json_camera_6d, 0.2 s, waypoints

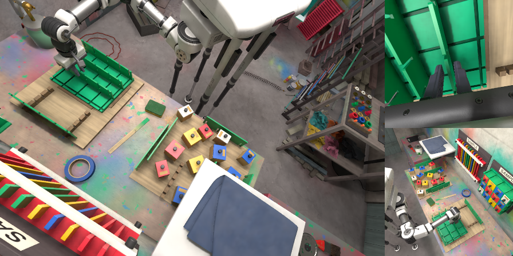R -523 -264 812, -23 35 91, -50 76 -42, 20. Base. Camera 1753, 22 -35 -91
{"arm": {"position": [-0.523, -0.264, 0.812], "rotation": [0.837, 0.548, 0.004, -0.496, 0.761, -0.418], "gripper": 0.020}, "base": [0.000, 0.000, 0.000]}

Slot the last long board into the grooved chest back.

{"arm": {"position": [-0.522, -0.262, 0.786], "rotation": [0.837, 0.548, 0.005, -0.496, 0.761, -0.418], "gripper": 0.020}, "base": [0.000, 0.000, 0.000]}
